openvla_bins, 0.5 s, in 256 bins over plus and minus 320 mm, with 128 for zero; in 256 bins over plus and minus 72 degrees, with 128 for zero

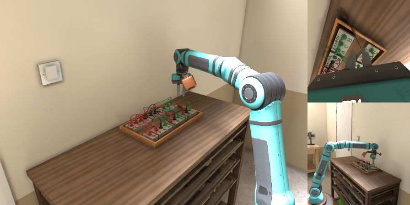R 161 -50 1358, 0 91 41, 100 -2 4, 18. Base. Camera 632, -1 -91 -41

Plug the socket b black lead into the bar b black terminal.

127 136 133 128 118 124 43 128 128 128
